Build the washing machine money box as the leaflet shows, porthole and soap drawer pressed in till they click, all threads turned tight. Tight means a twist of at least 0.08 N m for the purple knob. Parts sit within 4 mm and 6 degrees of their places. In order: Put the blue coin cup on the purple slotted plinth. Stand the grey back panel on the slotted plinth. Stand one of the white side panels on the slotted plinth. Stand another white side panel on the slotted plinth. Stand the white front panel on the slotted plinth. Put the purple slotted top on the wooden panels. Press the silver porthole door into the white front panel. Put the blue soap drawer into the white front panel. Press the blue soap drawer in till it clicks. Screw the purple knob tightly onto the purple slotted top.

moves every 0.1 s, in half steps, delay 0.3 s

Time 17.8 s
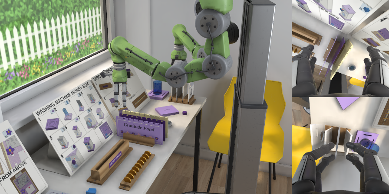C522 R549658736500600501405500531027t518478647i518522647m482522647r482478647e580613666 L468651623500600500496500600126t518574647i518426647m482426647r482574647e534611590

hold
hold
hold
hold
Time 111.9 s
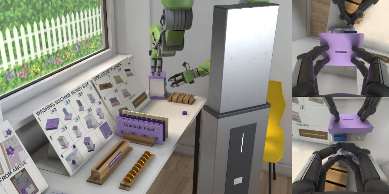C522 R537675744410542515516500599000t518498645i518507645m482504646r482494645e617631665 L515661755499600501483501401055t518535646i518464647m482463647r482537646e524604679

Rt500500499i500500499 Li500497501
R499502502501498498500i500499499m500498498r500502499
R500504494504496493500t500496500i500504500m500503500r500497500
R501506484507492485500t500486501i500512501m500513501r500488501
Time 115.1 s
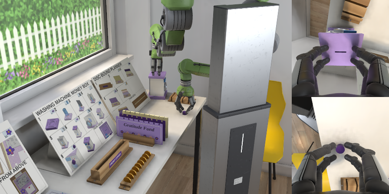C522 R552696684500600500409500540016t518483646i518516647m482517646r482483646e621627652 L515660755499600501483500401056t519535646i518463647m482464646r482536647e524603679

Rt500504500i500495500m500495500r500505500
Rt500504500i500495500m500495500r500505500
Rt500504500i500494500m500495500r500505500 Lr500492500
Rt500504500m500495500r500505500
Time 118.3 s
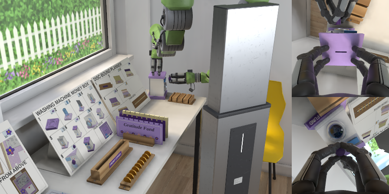C522 R538673757401504516484450415000t519494646i518505647m482505646r482495647e615632682 L515660755499600501483500401055t519535646i518464647m482464646r482537647e524603679

R498502501 Li500499501
hold
hold
R495502503509500498500
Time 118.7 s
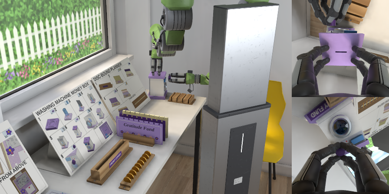C522 R538673758401500516486453413000t519494646i518505647m482505646r482495647e614631686 L515660755499600501483500401055t519535646i518464647m482464646r482537647e524603679

R491502502518498497500
R487500502526498495500 Lr500489500
R485498502529498494500
R487500502523500494500 Li500499501
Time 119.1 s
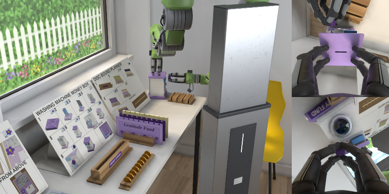C522 R537672759401500516486458410000t519494646i518505647m482505646r482495647e614631686 L515660755499600501483500401055t519535646i518464647m482464646r482537647e524603679

R489502503514500496500
R491502503
R491502503
R491504503
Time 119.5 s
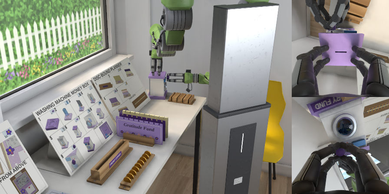C522 R535672759401501515485473405000t519494646i518505647m482505646r482495647e613630687 L515661755499600501483501401055t519535646i518464646m482464646r482536646e524603679

R491502503
R493502504
hold
Lr500489501
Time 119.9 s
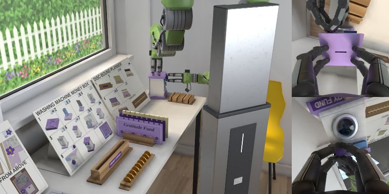C522 R533672759401501515485474404000t519494646i518505647m482505646r482495647e612630687 L515661755499600501483501401056t519535646i518464646m482464646r482536646e524604679

hold
R497502503496500501500t499517490i500473483m500474484r500527484
R497502503474500505500t499527482i500461470m500461471r500539471 Lr500488500
R497500503445500510500t499531477i500456462m500456463r500544463
R496500505414500514500t500526483i500461471m500462472r500538472
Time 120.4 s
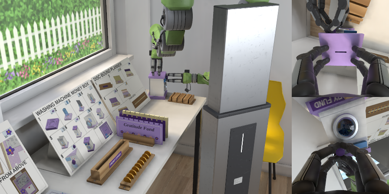C522 R533672759401501515485474405000t519494646i518505647m482505646r482495646e612630688 L515661755499600501483501401056t519535646i518464646m482464646r482536646e524604679

R498502506395500516500i500462471
R498502506386500518500t500528481i500459467m500459468r500541468 Li500500501
R498502506383500519500t499531478i500456462m500456463r500544463
R498504506383500521500 Lr500489501
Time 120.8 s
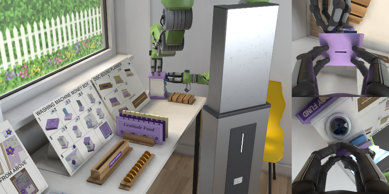C522 R533672759401500515488442419000t519495645i518504647m482505646r482495646e612629688 L515661755499600501483501401056t519535646i518464646m482464646r482536646e524604679

R498504506383500521500
R498504506383500519500
R498506506383500519500 Li500501501
R498506506383500519500
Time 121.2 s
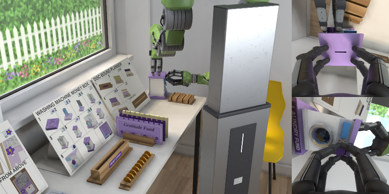C522 R533672759401499516499401487000t519495645i518504646m482505646r482496646e611629689 L515661755499600501483501401056t519535646i518463646m482464646r482536646e524604679

R499508504383502519500
R499508504382502519500
R499508504382500519500 Li500502501
R497508503382500519500
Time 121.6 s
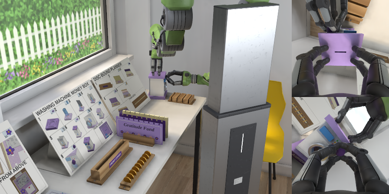C522 R533672759401498516512424564000t519495645i518504646m482505646r482496646e611628690 L515661755499600501483501401056t519535646i518463646m482464646r482536646e524604679

R497508503383500519500 Lr500490501
R498508501382500519500
R498508499382500519500 Li500503501
R498508499382500519500 Lr500490501
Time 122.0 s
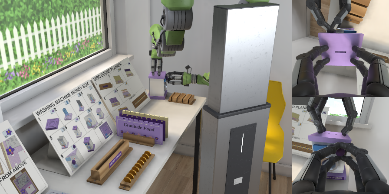C522 R533672759402499517517497598000t519495645i518504646m482505646r482496646e611627690 L515661755499600501484501401056t519535646i518463646m482464646r482536646e524604679

R498508499382500519500
R499506498384500517500e497486510
R499506498384500517500
R499506498383500519500
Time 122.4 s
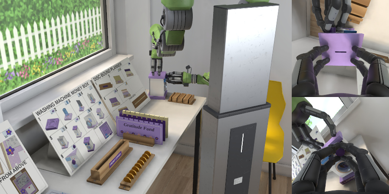C522 R533672759402500517511579560000t519495645i518504646m482504646r482496646e611625691 L515660755499600501483501401056t519535646i518464647m482464646r482536647e524603679

R499504498382500519500e499494504
R498502499382500519500e501504498
R498502499383500519500
R498502499383500519500e499502502
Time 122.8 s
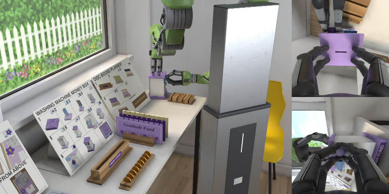C522 R533672759401501517500600493000t519495645i518504646m482504646r482496646e610622693 L515660755499600501483500401055t519535646i518464647m482464646r482537647e524603679

R498502499386500518500
R498500501401500516500e500500500 Li500501501r500488500
R497498503423500512500t500529480i500458466m500458466r500541467
R498498508456500508500i500457465m500457465r500541466
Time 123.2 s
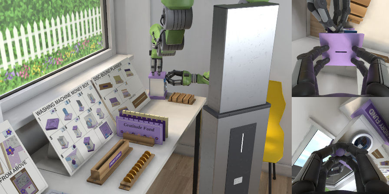C522 R533672759401501516487552416000t519495645i518504646m482505646r482496646e610622693 L515660755499600501483500401055t519535646i518465647m482464646r482537647e524603679

Rt500531478i500456462m500455461r500542463 Lt500501501
R497500510496502501500m500455462r500542464
Lt499502501r500492500
Lr500493500
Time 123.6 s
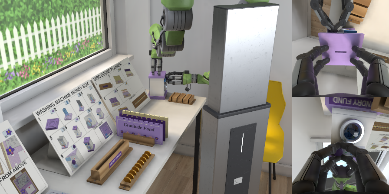C522 R533672758401501515486510402000t519495645i518504646m482506647r482497646e610621693 L515660755500600502484502401056t519535646i518463646m482464646r482534647e524604679

Rt499530479i500456463r500541465 Lr500494500
Rt499522486i500466475m500465475r500531477 Lr500495500
R499500510t500504496i500490493m500488492r500508494 Lt499503501i500503501r500497500
R503502511499502502500t500491501i500509500m500507499r500490501 L500538492
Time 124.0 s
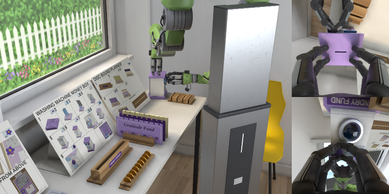C522 R533672758401502515485509401000t519495645i518504646m482506647r482497645e610621693 L515660755500600501484501401055t519535646i518463646m482464646r482532647e524604679

R505502510504504501500t500490502i500511501m500508500r500487502 Lr500499500
R506502508526504497500t500492502i500510501m500507500r500484503
R503502505555502491500m500505500r500486503 Lt499501501r500500501
R499502502584500486500m500502500r500494501 Lt500500501i500499501m500499501r500501501
R498500501603500483500r500501500 Lt500499501r500502502
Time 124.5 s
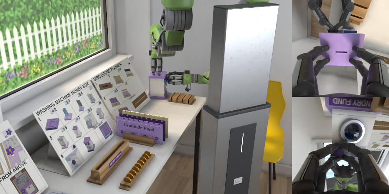C522 R533673759401501516484510402005t519488646i518510646m482512647r482494644e610621693 L516660755501600501484501401055t518537646i518465646m482464646r482532646e524604679

R498502499613500480500 Lr500503502
R498502499615500480500m500499500 Lt500498501i500498502r500504502
R498502501615498480500 Li500497501r500505501
R498500501617498481500 Lr500506501
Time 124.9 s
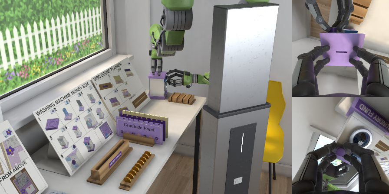C522 R534673759401501517487560421014t519485647i518515646m482516647r482482647e611624691 L516661756500600501484501401056t518538647i518466646m482464646r482532646e524603679

R499500502617500479500 Lt500498500i500496501r500507501
R500502500615500480500 Lt500497500r500508501
R498502501615500480500 Li500495501r500508502
R498502501615500480500 Lr500509502
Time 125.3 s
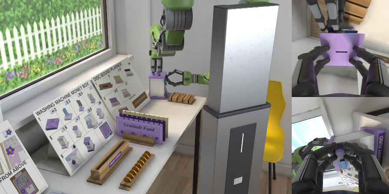C522 R534673759401500516499600490014t519485647i518515646m482515647r482484647e612627690 L515661756500600501483501401055t518538647i518466647m482464647r482532646e524603679

R498500501615500480500 Lt500496500i500495501r500510502
R498502499615500480500 Li500494501
R498502501615500478500 Lr500511502
R498502501615500478500 Li500493501r500512502
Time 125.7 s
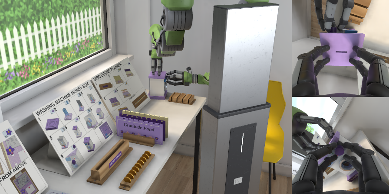C522 R534673759401500517512574566014t519485647i518515646m482515646r482484647e612629688 L515661756500600501483501401055t518537647i518466647m482464647r482532646e524604679

R498500501615498480500 Lt500496500r500513502
R498502499615498480500 L499534489498500499500t500495500i500493501r500513502
R498502501615500480500 Li500493501r500513502
R498502501617500479500 Li500492501r500514502
